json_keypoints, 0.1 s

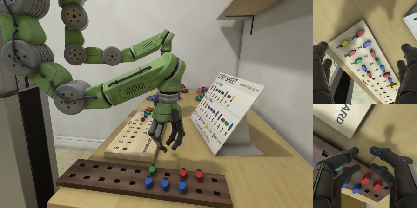R 500 -216 76, -1 1 -100, 89 46 0, 18, tips 19 -17 146, 18 17 146, -18 17 146, -18 -16 146. L 520 312 188, 0 0 -100, 73 -68 1, 126, tips 18 74 147, 18 -74 147, -18 -74 147, -18 74 147. Base. Camera 457 -802 379, 1 96 -27, 100 -1 1
{"right": {"points": [500.5, -216.8, 195.5, 482.5, -224.7, 75.6, 516.7, -207.2, 75.5], "thumb": [18.9, -17.3, 146.2], "index": [18.4, 17.1, 146.2], "middle": [-18.4, 16.9, 146.1], "ring": [-18.4, -16.4, 146.0]}, "left": {"points": [519.5, 312.6, 308.4, 573.2, 262.2, 188.8, 466.5, 362.0, 188.0], "thumb": [18.4, 74.0, 146.6], "index": [18.4, -74.1, 146.5], "middle": [-18.4, -74.1, 146.5], "ring": [-18.4, 74.1, 146.5]}, "base": [0.0, 0.0, 0.000]}

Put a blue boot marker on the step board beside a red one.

{"right": {"points": [513.7, -270.8, 195.3, 494.7, -276.0, 75.4, 532.2, -266.3, 75.2], "thumb": [18.9, -17.1, 146.2], "index": [18.4, 16.7, 146.1], "middle": [-18.4, 17.0, 146.1], "ring": [-18.4, -15.7, 146.0]}, "left": {"points": [519.5, 312.4, 308.4, 573.2, 262.1, 188.7, 466.5, 361.9, 188.1]}, "base": [0.0, -0.1, 0.000]}
